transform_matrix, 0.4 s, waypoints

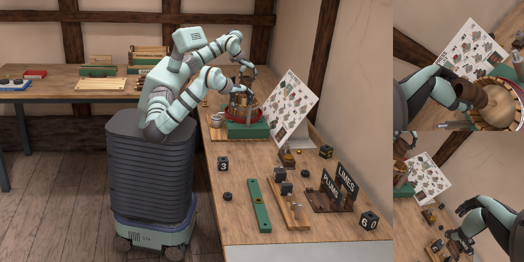R 480 -363 1110, 28 19 -94, 77 54 34, 44, tips 12 11 105, 18 67 105, 4 67 105. L 464 92 1052, 0 1 -100, -96 -27 -1, 46, tips 13 -5 105, 17 -64 105, 3 -63 105. Base. Camera 561 -1702 1689, -17 87 -47, 98 21 3
right matrix: -0.575 0.769 0.280 0.480 0.818 0.541 0.194 -0.363 -0.002 0.341 -0.940 1.110; gripper: 0.044; thumb: 0.012 0.011 0.105; index: 0.018 0.067 0.105; middle: 0.004 0.067 0.105
left matrix: 0.267 -0.964 0.004 0.464 -0.964 -0.267 0.010 0.092 -0.008 -0.006 -1.000 1.052; gripper: 0.046; thumb: 0.013 -0.005 0.105; index: 0.017 -0.064 0.105; middle: 0.003 -0.063 0.105
base: 0.000 0.000 0.000

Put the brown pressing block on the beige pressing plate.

right matrix: -0.574 0.769 0.281 0.480 0.819 0.540 0.192 -0.362 -0.004 0.341 -0.940 1.110
left matrix: 0.276 -0.961 0.002 0.462 -0.961 -0.276 0.011 0.086 -0.010 -0.005 -1.000 1.017; gripper: 0.031; thumb: 0.014 -0.026 0.103; index: 0.017 -0.050 0.102; middle: 0.003 -0.056 0.104
